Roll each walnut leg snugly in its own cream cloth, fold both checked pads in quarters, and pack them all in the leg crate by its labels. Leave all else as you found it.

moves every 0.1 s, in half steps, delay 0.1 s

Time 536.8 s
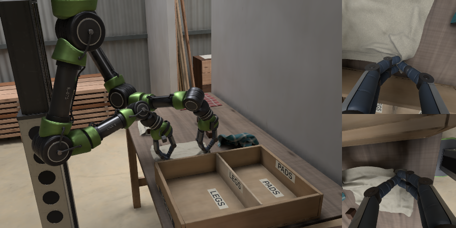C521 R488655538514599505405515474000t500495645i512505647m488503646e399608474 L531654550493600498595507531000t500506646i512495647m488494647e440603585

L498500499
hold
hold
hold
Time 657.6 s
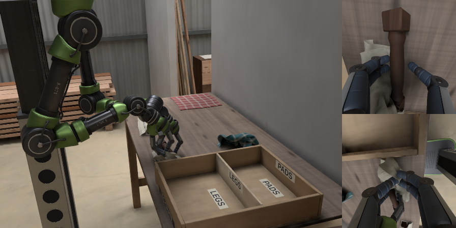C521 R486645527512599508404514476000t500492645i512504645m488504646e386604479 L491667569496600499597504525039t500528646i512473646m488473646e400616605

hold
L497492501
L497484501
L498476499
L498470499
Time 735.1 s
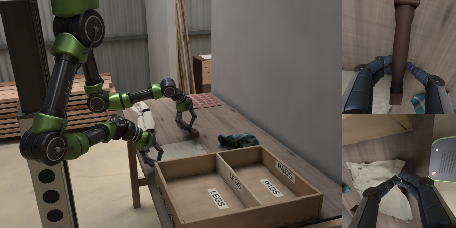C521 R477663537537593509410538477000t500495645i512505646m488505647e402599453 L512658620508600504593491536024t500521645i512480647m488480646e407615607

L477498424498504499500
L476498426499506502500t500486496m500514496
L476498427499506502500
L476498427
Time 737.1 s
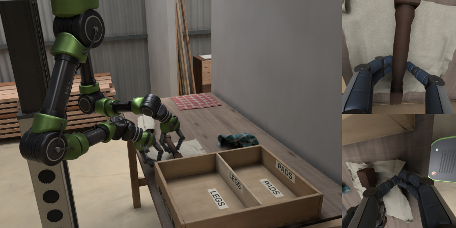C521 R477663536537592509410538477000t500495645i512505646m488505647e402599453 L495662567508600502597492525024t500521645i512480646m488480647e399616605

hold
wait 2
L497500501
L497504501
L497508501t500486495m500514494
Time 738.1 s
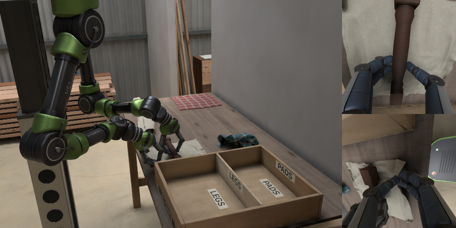C521 R477663536537592509410538477000t500495645i512505646m488505647e402599453 L494664566508600502597492524024t500521645i512480646m488480646e399616605

L499508502
hold
L497502501
hold
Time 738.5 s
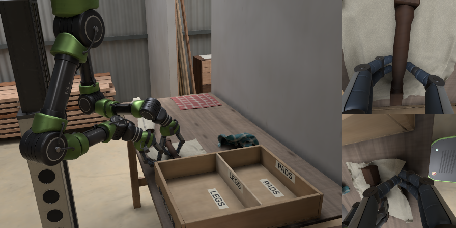C521 R477663536537592509410538477000t500495645i512505646m488505647e402599453 L495666566508600502597492524024t500521645i512480646m488480646e399616605

hold
Lt500493498i500506498m500507498
L497500501t500501500i500501500m500501500
Lt500501500i500498500m500499500
Lt500502500i500497500m500497500
L500500500t500503500i500496500m500496500
Lt500504500i500495500m500495500
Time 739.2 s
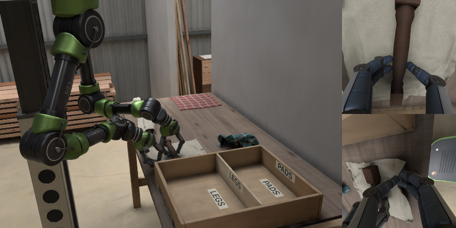C521 R477663536537592509410538477000t500495645i512505646m488505647e402599453 L494666566508600502597492524029t500524646i512478647m488478646e399616606

L500494500
L497488501
L497480501
L497476503
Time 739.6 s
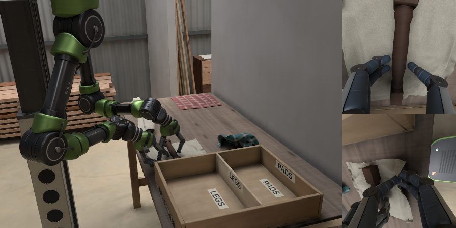C521 R477663536537592509410538477000t500495645i512505646m488505647e402599453 L494665566508600502597492524037t500528646i512474647m488474647e399616605

L495470502
L495466502
L488466504502500496500
L481466505500498494500
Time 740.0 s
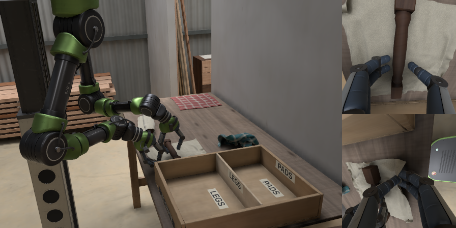C521 R477663536537592509410538477000t500495645i512505646m488505647e402599453 L494661567508600502597492524037t500528646i512473647m488473647e399616606

R499496502499500502500 L468470509501498492500
R501494503 L461472512500498489500
R503488503501500503500 L456476512500498489500
R505484504500500504500 L452482511500498489500
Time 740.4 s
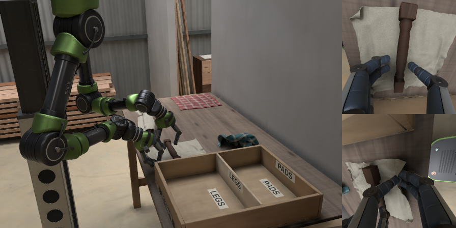C521 R478662537536593509410537477000t500495645i512505646m488505647e402599453 L490656568513599502596487525037t500528646i512473647m488473647e394616608

R509480504500500506500 L453488509500498489500
R511478505500500506500 L452492506501498487500
R513478505500500506500 L452496506499500487500
R513478505500500506500 L453498505499500487500
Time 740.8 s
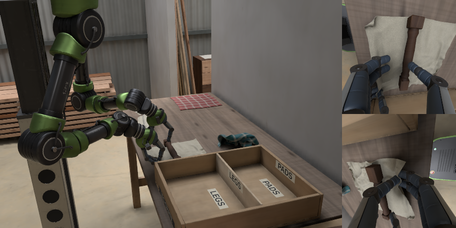C521 R479660537533594509409535477000t500495645i512505646m488505647e399600456 L482653569519598503595481526037t500528646i512473647m488473647e387615614

R515480506500500506500 L451498504500500485500
R515482506499500508500 L451498504502500486500
R517482505499500508500 L452500502501500487500
R517484505498500510500 L452502500501498487500
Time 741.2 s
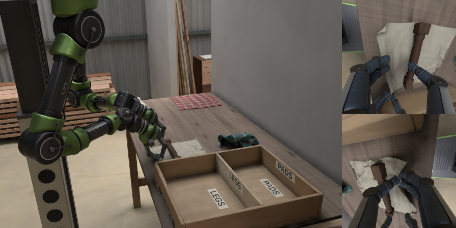C521 R481656538530595509408531477000t500494645i512505646m488505647e397602460 L475653570528596503593473526037t500528646i512473647m488473647e381613622

R519484506501500509500 L456506497502498490500
R521484506501500509500 L458510496502500490500
R521486506501500509500 L465512496501500492500
R520488504499500508500 L470512494502500494500
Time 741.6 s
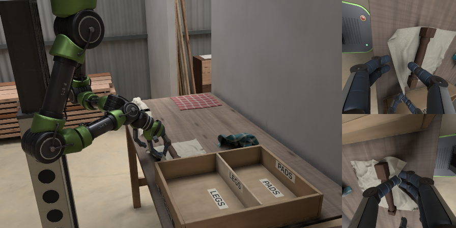C521 R484654539524597509406526477000t500494645i512505646m488505647e396604466 L467654569534594504590466526037t500528646i512473647m488473647e379611630

R516490504500500506500 L478512495502500496500
R512492503500500504500 L484508496502500496500
L490506498
R502498501499500502500
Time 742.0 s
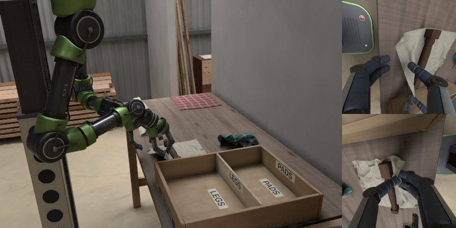C521 R487652540520598509405522477000t500494645i512505646m488505647e397606472 L463656569537593505589463526037t500528646i512473647m488473647e380610634

hold
hold
hold
hold
hold
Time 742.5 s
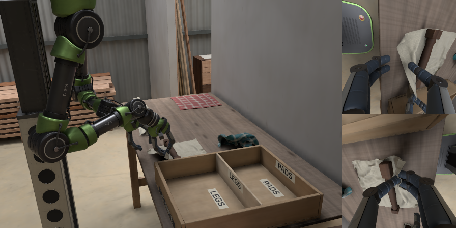C521 R488652540520598508405521477000t500494645i512505646m488505647e397607472 L463656569538593505589463526037t500528646i512473647m488473647e380610634

hold
L501500498
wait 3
Lt500496500i500505500m500504500
L500500500500498500500t500497499i500502499m500502499
L500502500499496497500t500492498i500506499m500506499
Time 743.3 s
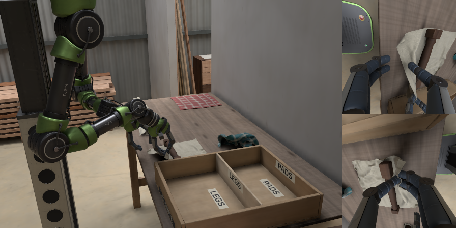C521 R488652540520598508405521477000t500494645i512505646m488505647e397607472 L463656569537593505589463526036t500527646i512474647m488474647e380610634

L500504500498494495500t500499500i500501500m500501500
L501504498498494495500t500495499i500505499m500504499
L501506498497492492500t500501501i500500501m500500501
L503510497497490492500t500496499i500503499m500503499
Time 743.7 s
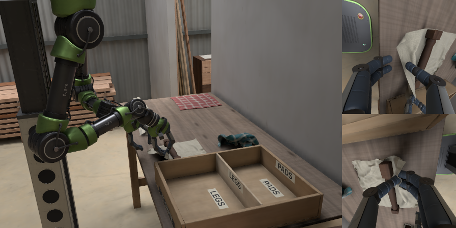C521 R488652540520598508405521477000t500494645i512505646m488505647e397607472 L463657569539592505588461529027t500522645i512478646m488478646e381610634

L505512498497488490500t500502501i500499501m500499501
L507512499497488490500
L507512499497488492500m500499501
L509512499497490492500
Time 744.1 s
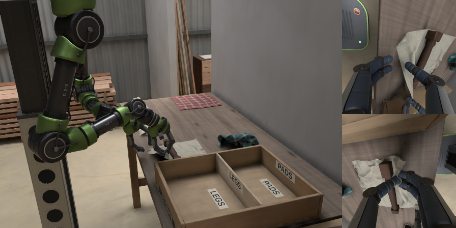C521 R488652540520598508405521477000t500494645i512505646m488505647e397607472 L464658568543590506583457535027t500522645i512479647m488478646e382610633

L509510499497490492500
L509510499499492493500
L509510499498492495500
L508512501498494495500
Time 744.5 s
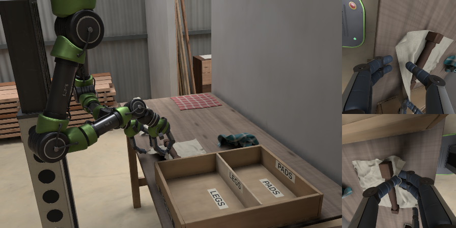C521 R488652540520598508405521477000t500494645i512505646m488505647e397607472 L466660568547588507579454540028t500523645i512478647m488478647e383611632

L508510501498494495500
L508510501500494496500
L511510500499494497500
L511508500499496497500
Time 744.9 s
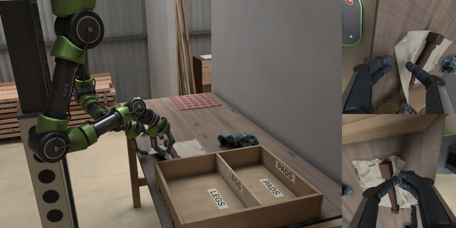C521 R488652540520598508405521477000t500494645i512505646m488505647e397607472 L467662568549587508577453543028t500523645i512478647m488478647e384612630

L511508500499496497500
L511508500499496497500
L513506501499496497500
L513504501499498497500
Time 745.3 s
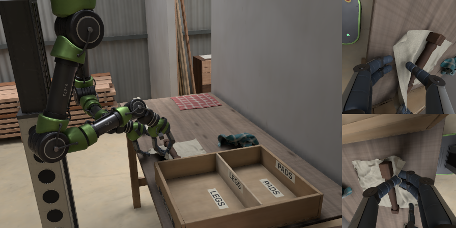C521 R488652540520598508405521477000t500494645i512505646m488505647e397607472 L469664568550586509575452546028t500523645i512478647m488478647e384612628

L514502502
L514500502
L514500502
L513500501501498498500
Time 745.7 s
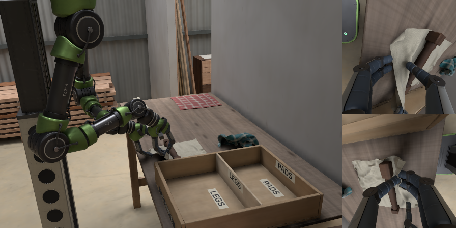C521 R488652540520598508405521477000t500494645i512505646m488505647e397607472 L472664568551586509574451547028t500523645i512478647m488478647e384612627

L513500499
L513500499
L513500499500500500500
L513500501
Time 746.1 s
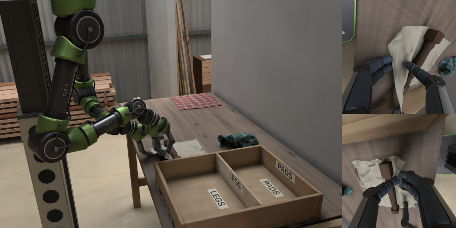C521 R488652540520598508405521477000t500494645i512505646m488505647e397607472 L474664568551585510573451547028t500523645i512478647m488478647e385613625

hold
hold
hold
hold
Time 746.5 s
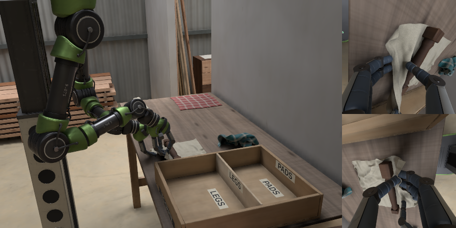C521 R488652540520598508405521477000t500494645i512505646m488505647e397607472 L476664568551585510573451547028t500523645i512478647m488478647e385613624

hold
R500498500 L497500497
L497500492
R502496501502500501500 L496498490
R502496501501500503500 L496498488
R502496501 L497498486
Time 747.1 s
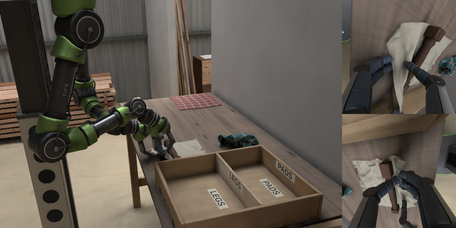C521 R488652540519598509405521477000t500494645i512505646m488505647e397607472 L475664567551585510573451547028t500523645i512478647m488478647e385613624

R502496501501500503500 L500500485
R501496503 L502500486
L503500486
R502496501501500503500 L505500487
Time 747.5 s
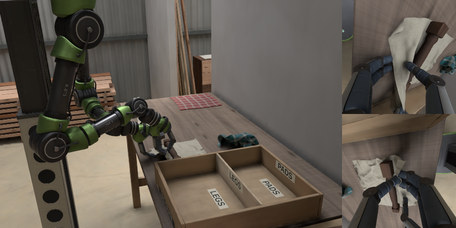C521 R488651540518598509405520477000t500494645i512505646m488505647e397607474 L476664565551585510573451547028t500523645i512478647m488478647e387614623

R502496501 L507500488
R504496502501500503500 L509500493
R503496503501500503500 L512498496
R503496503 L513498501
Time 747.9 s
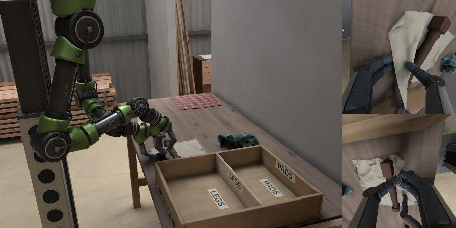C521 R489651540516598510404518477000t500494645i512505646m488505647e397607475 L477664563551585510573451547028t500523645i512478647m488478647e388614621

R501496503502500501500 L513498501
R502496501 L514500503
R502496501 L514500503
R502496501 L512500503
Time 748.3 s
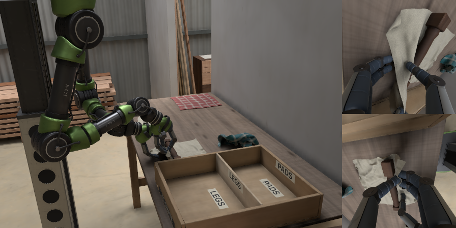C521 R489650540516598511404518478000t500494645i512505646m488505647e398608476 L479664563551585510573451547028t500523645i512478647m488478647e388614619

hold
hold
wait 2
Lt500495500i500506500m500505500
hold
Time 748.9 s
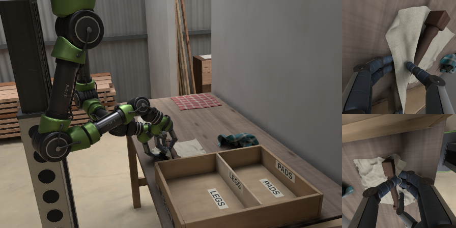C521 R490650541516598511404518478000t500494645i512505646m488505647e398608476 L481664564551585510573451547028t500523645i512478647m488478647e388614619

Lt500495500i500506500m500505500
Lt500495500i500506500m500505500
Lt500495500i500506500m500505500
Lt500495500i500506500m500505500
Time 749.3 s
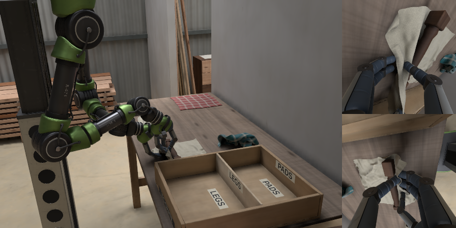C521 R490650541516598511404518478000t500494645i512505646m488505647e398608476 L481664563551585510573451547016t500517645i512485647m488484647e388614619

Lt500495500i500506500m500505500
Lt500495500i500506500m500505500
Lt500495500i500506500m500506500
Lt500495500i500506500m500506500
